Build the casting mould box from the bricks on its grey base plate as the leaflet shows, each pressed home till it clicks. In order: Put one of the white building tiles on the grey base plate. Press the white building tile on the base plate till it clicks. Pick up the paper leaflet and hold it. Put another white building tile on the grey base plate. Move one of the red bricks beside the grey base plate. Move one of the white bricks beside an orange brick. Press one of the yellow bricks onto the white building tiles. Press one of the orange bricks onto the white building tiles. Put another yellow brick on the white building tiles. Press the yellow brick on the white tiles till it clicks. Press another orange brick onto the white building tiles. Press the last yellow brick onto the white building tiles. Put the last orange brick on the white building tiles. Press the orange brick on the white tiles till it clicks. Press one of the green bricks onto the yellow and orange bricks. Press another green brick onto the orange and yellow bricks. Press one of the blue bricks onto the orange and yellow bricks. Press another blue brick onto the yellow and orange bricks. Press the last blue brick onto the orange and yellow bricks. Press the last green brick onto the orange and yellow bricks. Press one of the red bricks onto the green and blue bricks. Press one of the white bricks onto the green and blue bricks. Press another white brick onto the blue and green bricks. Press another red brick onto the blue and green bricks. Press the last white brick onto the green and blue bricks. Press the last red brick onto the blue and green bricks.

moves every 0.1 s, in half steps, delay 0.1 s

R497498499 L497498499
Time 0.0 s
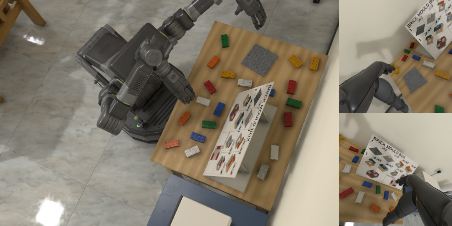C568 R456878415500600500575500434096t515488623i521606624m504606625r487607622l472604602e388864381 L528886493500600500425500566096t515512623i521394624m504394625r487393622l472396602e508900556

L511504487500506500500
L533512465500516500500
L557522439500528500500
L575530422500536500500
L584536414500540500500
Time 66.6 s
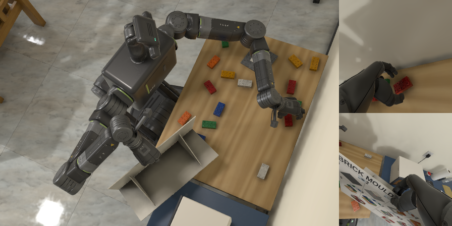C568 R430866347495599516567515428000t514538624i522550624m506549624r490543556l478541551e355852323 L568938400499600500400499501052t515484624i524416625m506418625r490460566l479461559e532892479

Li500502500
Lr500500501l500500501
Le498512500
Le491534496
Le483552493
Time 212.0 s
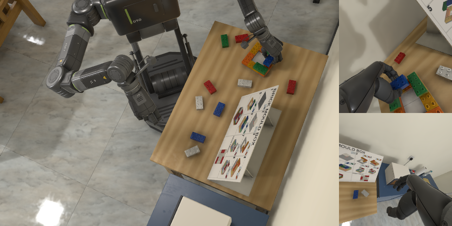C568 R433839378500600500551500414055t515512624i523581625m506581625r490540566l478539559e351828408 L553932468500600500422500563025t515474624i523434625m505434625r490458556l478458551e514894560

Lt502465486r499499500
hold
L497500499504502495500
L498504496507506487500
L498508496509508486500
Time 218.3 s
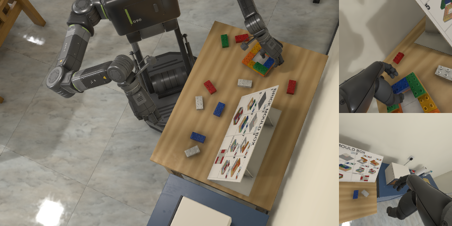C568 R433839378500600500551500414055t515512624i523581625m506581625r490540566l478539559e351828408 L551933466500600500424500565046t515484624i523423625m506423625r490459566l479461559e515895559

L418488441500530500500t500496500i500504500m500504500
L401494430500538500500i500502500m500501500
L397498427500538500500t501486498i500507499m500506499r500500498l500500499
L396498426500538500500t500499500i500501500m500501500r500500501l500500501
L397498423500540500500i500499500r500500501l500500501
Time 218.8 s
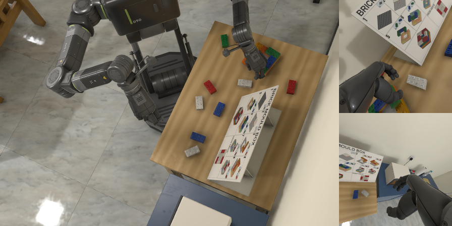C568 R433839378500600500551500414055t515512624i523581625m506581625r490540566l478539559e351828408 L527932449500600500447500585030t515474624i523430625m506429625r490460565l479461559e519899547

L402498420500540500500
L406498414498540501500t500502500
L411498411498538501500
L412498408499538503500
L412498408499538503500
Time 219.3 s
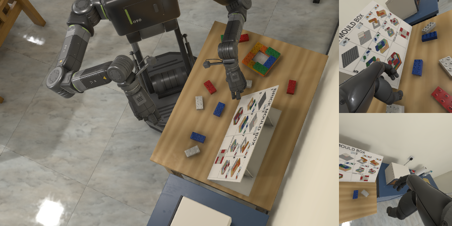C568 R433839378500600500551500414055t515512624i523581625m506581625r490540566l478539559e351828408 L504932426501600501480500598038t515480624i523427625m506427625r490459566l478461560e519905523

L412498408498540501500
L411498407498540501500
L414498407498538501500
L414498407498538501500
L412498408498538501500
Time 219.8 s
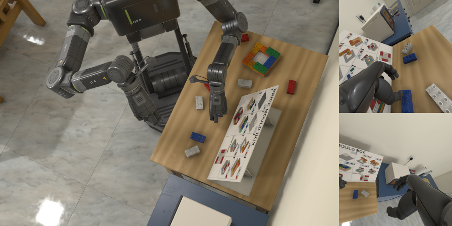C568 R433839377500600500551500414055t515512624i523581625m506581625r490540566l478539559e351828408 L483932402501600500514499599038t515480624i523427625m506427625r490459566l478461560e512906496

L414502412499538503500
L417512414499536503500
L436522434498528501500
L466530466498516501500
L489528492
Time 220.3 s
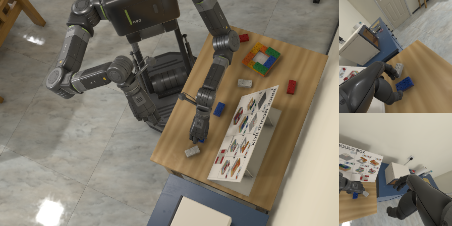C568 R433840377500600500551500414055t515512624i523581625m506581625r490540566l478539559e351828408 L466936383501600501540499592038t515480624i523427625m506427625r490459566l478461560e503902476

L499516503
hold
hold
hold
L503518501500498500500
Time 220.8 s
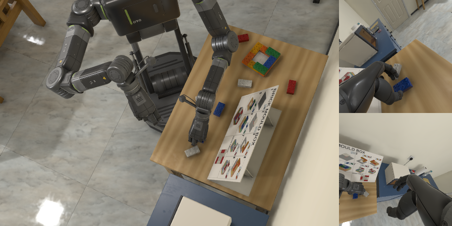C568 R433839377500600500551500414055t515512624i523581625m506581625r490540566l478539559e351828408 L466939383500600500540500592038t515480624i523427625m506427625r490459566l478461560e502902477

L504536503
L502538504
L499524503
L499510503
hold
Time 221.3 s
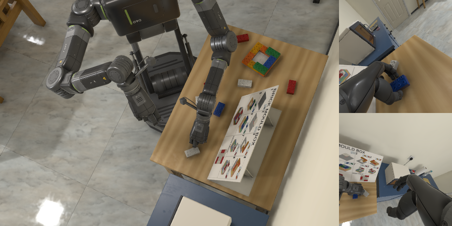C568 R433839377500600500551500414055t515512624i523581625m506581625r490540566l478539559e351828408 L466946383500600500539500592038t515480624i523427625m506427625r490459566l478461560e501904478

L501500502
hold
hold
hold
Lt500495500i500505500m500505500
Lt500489500i500511500m500511500
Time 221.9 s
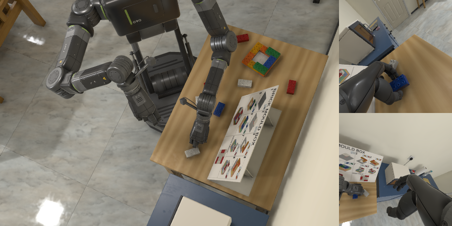C568 R433839377500600500551500414055t515512624i523581625m506581625r490540566l478539559e351828408 L466946383500600500539500592037t515480624i523427625m506427625r490459566l478461560e501904479

L501496502t500489500i500511500m500511500
Lt501491498i500503499m500503499r500500499l501500499
Lt503477492i499507496m499507495r500500497l501500497
L499494503t504464485i498514494m499513492
L499478503t504467486i498516495m499516493r500500497l501500497
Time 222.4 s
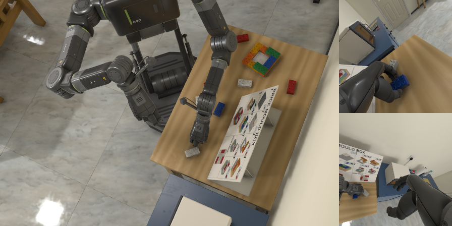C568 R433839377500600500551500414055t515512624i523581625m506581625r490540566l478539559e351828408 L466946383500600500539500592026t515473624i524432625m506432625r490459564l479461558e501904479

L501458502t503467486i497519494m499518493r500500497l501500497
L505434506t503468487
L511422517500502500500r500500497l500500498
L534440548500504500500l500500498
L559468580500508500500t503467486r500499497l500500498
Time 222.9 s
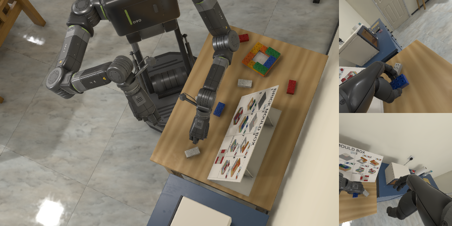C568 R433839377500600500551500414055t515512624i523581625m506581625r490540566l478539559e351828408 L468932385500600500540500592025t515472624i523432625m506432625r490460560l479461554e507902480

L573490602501510502500
L577496604501510502500r500499498l500499498
L576500603502510499500
L576500603502510499500
L574500604503510501500r500499499l500499499
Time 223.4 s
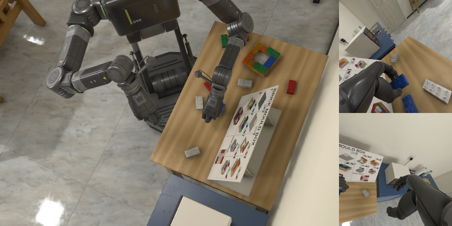C568 R433839378500600500551500414055t515512624i523581625m506581625r490540566l478539559e351828408 L486930410500600499547500588025t515472624i523432625m506432625r490459557l478460551e525900505

L574500604501510502500
L574500604500510500500e555444611
L574500604502510499500
L574498604502512499500
L573498602500510500500e541402600
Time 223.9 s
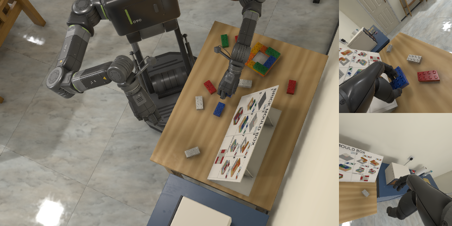C568 R433839378500600500551500414055t515512624i523581625m506581625r490540566l478539559e351828408 L504930437500600500555500584025t515472624i523432625m506432625r490458556l478459551e539883534

L572498600500510500500e515424598
L571498598503510501500e491452595
L572500600503510501500e471474592
L570502596502510499500
L557510579502508499500
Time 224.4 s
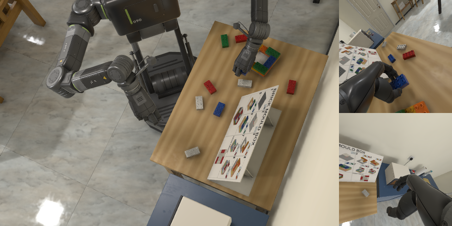C568 R433839378500600500551500414055t515512624i523581625m506581625r490540566l478539559e351828408 L523930463499600499562501578025t515472624i523432625m506432625r490458556l478459551e536871558

L537516553
L518514527502502499500
Lt502467486r499499499l500499500
hold
hold
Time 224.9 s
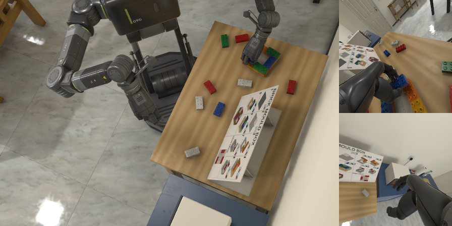C568 R433839378500600500551500414055t515512624i523581625m506581625r490540566l478539559e351828408 L530933473500600499565500576025t515472624i523432625m506432625r490457556l478458551e532871563

hold
L498510501503502501500
L498522501504504503500
L499526498
L498522496
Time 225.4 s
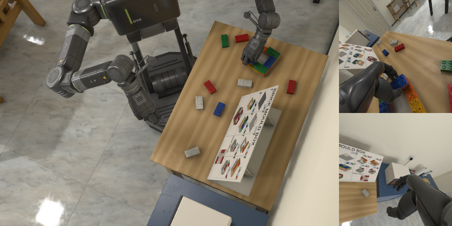C568 R433839378500600500551500414055t515512624i523581625m506581625r490540566l478539559e351828408 L530936473499600501566500575025t514472624i523432625m506432625r489457556l478458551e533872561

L499518498
L499512498
hold
hold
hold
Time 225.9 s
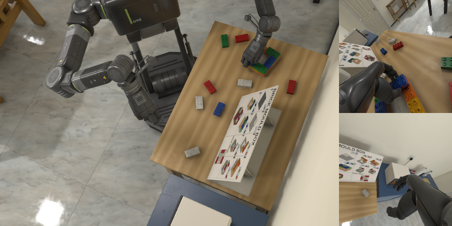C568 R433839378500600500551500414055t515512624i523581625m506581625r490540566l478539559e351828408 L530939472499600501566500575025t514472624i523432625m506432625r489457556l478458551e533873561

L500510500
L500516500
L500522500
L500526500
L500530500t505466486i499517495m500516494
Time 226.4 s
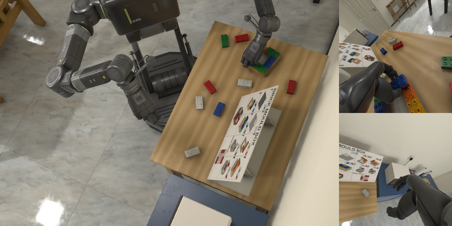C568 R432839378500600500551500414055t515512624i523581625m506581625r490540566l478539559e351828408 L530940472499600501566500575025t514473624i523433624m506433624r489457556l478458551e533874560

L501528502
hold
hold
L499514503
L499504503
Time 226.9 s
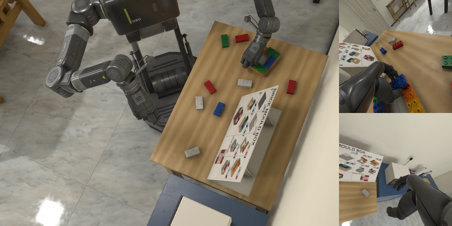C568 R432839378500600500551500414055t515512624i523581625m506581625r490540566l478539559e351828408 L530941472499600500566500575025t515474624i524434624m506434623r489457556l478458551e533874560

L499502503
hold
hold
hold
L498502501499498498500t502481495i499508498m500508498
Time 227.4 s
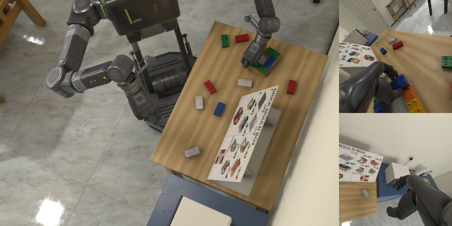C568 R433839378500600500551500414055t515512624i523581625m506581625r490540566l478539559e351828408 L530941472499600501566500575025t515474624i524433625m506434624r489457556l478458551e533874560

L498502501499496498500t501500500i500501500m500501500
L498500501t500501500i500499500m500499500
Lt500501500i500498500m500499500
Lt500501500i500498500m500498500
Lt500502500i500498500m500498500
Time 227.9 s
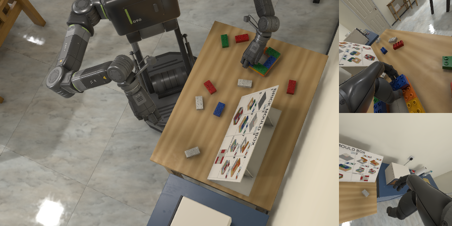C568 R433839378500600500551500414055t515512624i523581625m506581625r490540566l478539559e351828408 L530941472500600500565500576031t515476624i524431625m507431624r489457556l478458551e532874561

Lt500509500i500491500m500491500r500501504l501502503
L497494499t500512500i500488501m500487501r500501503l500501503
L497478499t500509500i500491500m500490501r500502506l501503504
L495460494499496498500m500496501r500501504l501501505
L478458471501472497500r500500504l500500503
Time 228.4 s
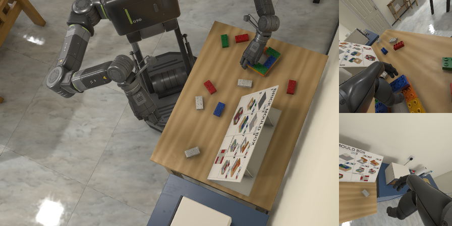C568 R433839378500600500551500414055t515512624i523581625m506581625r490540566l478539559e351828408 L530937472500600500564500577054t515488624i524419625m507418625r490459562l478461556e532873562

L457464443502446499500r500499503l500500503
L442478424500428500500r500500502e478556480
L439490417500422500500r500500502e454600463
L435496410498416501500r500501501l501500501e432630438
L433496406497414499500r500501501e412638408
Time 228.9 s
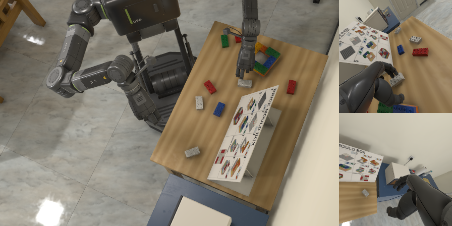C568 R433839378500600500551500414055t515512624i523581625m506581625r490540566l478539559e351828408 L517933454500600501510499599054t515488624i524419625m507419626r490459565l478461559e525890554

L432496404499412498500e389638382
L431496401499410498500
L431496401499410498500
L431498405500412500500e375558346
L430506408500414500500e415524348
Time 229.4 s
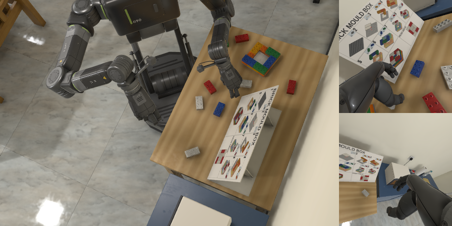C568 R433839378500600500551500414055t515512624i523581625m506581625r490540566l478539559e351828408 L501932429499600500437499577054t515488624i524419625m507419626r490460566l479461559e495916519

L435516414501418497500e435502362
L456526442501444497500e449496411
L480530474500474500500e469498466
L497524499500494500500
L500510504
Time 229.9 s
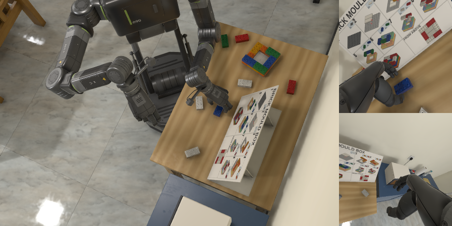C568 R433840377500600500551500414055t515512624i523581625m506581625r490540566l478539559e351828408 L491938416500600500411500546054t515488624i524419625m507419626r490460566l479461559e485917500

hold
hold
hold
L501520502t500495500i499505500m500505499
L502538504t500489500i499510500m500510499
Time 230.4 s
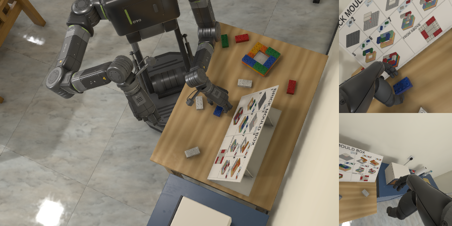C568 R433839377500600500551500414055t515512624i523581625m506581625r490540566l478539559e351828408 L491940416500600500411500546052t515487624i524420625m507420625r490460566l479461559e485917501

L502540504t500488500i500512500m500512500
L501526502t500489500i500511500m500511500
L500512500t500491500i500511500m500511500
Lt500497500i500501500m500502500
Lt501489497i499504499m499504498r500500499l500500499
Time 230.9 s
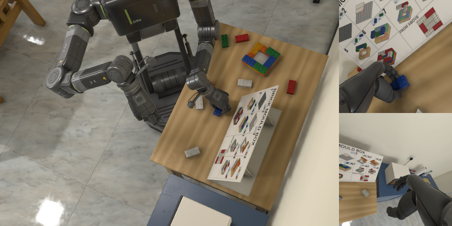C568 R433839378500600500551500414055t515512624i523581625m506581625r490540566l478539559e351828408 L492946416500600500411500546028t514477625i524433626m507433626r490460566l479461559e485917503

Lt503474491i498510496m499510495r500500497l500500497
L499500503t504465486i498516495m499516493
Lt504467487r500500497l501499497
Lt504466486i498518494m499518493r500500497
L501496502l501499498
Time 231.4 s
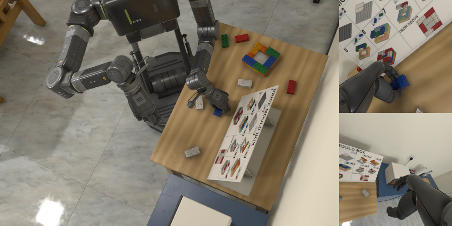C568 R433839378500600500551500414055t515512624i523581625m506581625r490540566l478539559e351828408 L492946416500600500411500546025t515473624i524433625m506433625r490460561l479460555e485917503

L501478502r500499497l500500498
L502454504
L506430511498506501500r500499497l500500498
L516420523500516500500e535494502
L543442557500540500500
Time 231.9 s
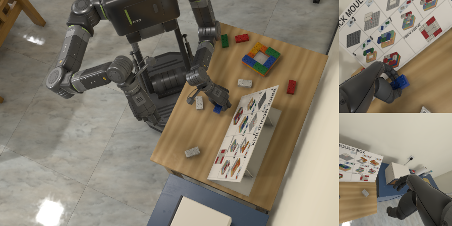C568 R433839377500600500551500414055t515512624i523581625m506581625r490540566l478539559e351828408 L493934418500600500414500550025t515473624i524433625m506433625r490459558l478460552e488917502

L569472590500562500500r500499498l500499499
L582492611500574500500
L581496613500576500500
L579498612501576502500
L577498609501576502500e602366666
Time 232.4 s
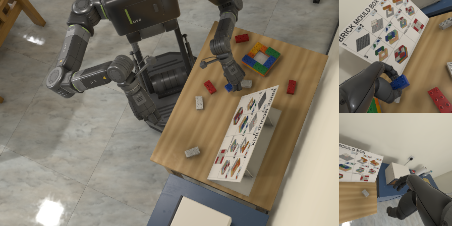C568 R433839378500600500551500414055t515512624i523581625m506581625r490540566l478539559e351828408 L512931444500600501458499591025t515473624i524433625m506433625r490458556l478459551e517903541

L575496605501576502500e556376647
L573496602499574503500e530382618
L571498598498570501500e526382590
L570498592500566500500e523396562
L569498590500564500500e501446540
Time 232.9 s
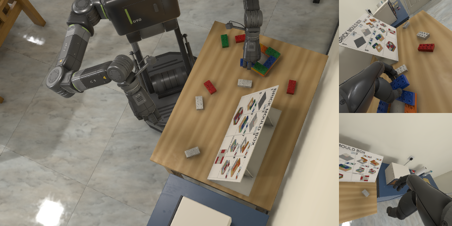C568 R433839378500600500551500414055t515512624i523581625m506581625r490540566l478539559e351828408 L530931470500600501521499598025t515473624i524433625m506433625r490458556l478459551e527872569

L569498590500564500500e478502523
L564502588500562500500e477524508
L547508568501552502500
L530514550501536502500
L513512525501518502500
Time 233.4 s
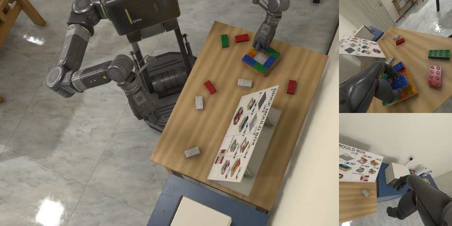C568 R433839378500600500551500414055t515512624i523581625m506581625r490540566l478539559e351828408 L545932490500600499563501578025t515473624i524433625m506433625r490458556l478459551e524873572

L502504508
hold
hold
L497498499502500499500
hold
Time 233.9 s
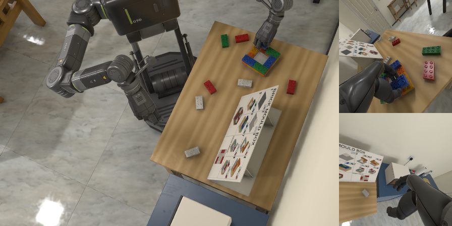C568 R433839378500600500551500414055t515512624i523581625m506581625r490540566l478539559e351828408 L545933491500600500565500576025t515473624i524433625m506433625r490458556l478459551e524873571

L499502498
L500514500499502503500
L502524499499504503500t503467487i498519494r500499500
L501526497
L500522496
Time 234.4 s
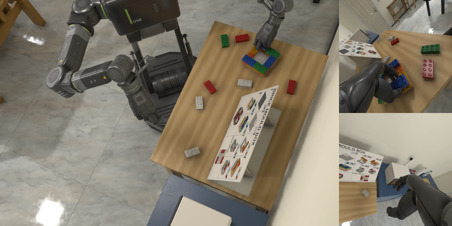C568 R433839378500600500551500414055t515512624i523581625m506581625r490540566l478539559e351828408 L546937491499600500566501575025t515473624i524433625m506433625r490457556l478459551e525874570

L499516498
L500510500
hold
hold
hold
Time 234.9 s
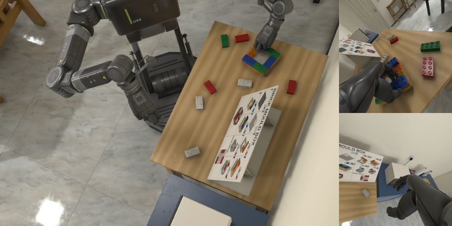C568 R433839378500600500551500414055t515512624i523581625m506581625r490540566l478539559e351828408 L546939490499600499566501575025t515473624i524433625m506433625r490457556l478459551e525875569

L499510498
L499518498
L500524500
L500528500t504465486i497517494
L500530500
L501530502
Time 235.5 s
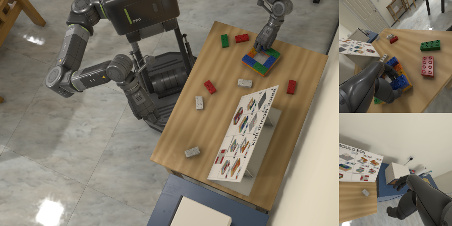C568 R432839378500600500551500414055t515512624i523581625m506581625r490540566l478539559e351828408 L545940490499600499566502575025t515474624i523434625m506434624r490457556l478459551e525876569

L503500496500500500500
hold
hold
hold
hold
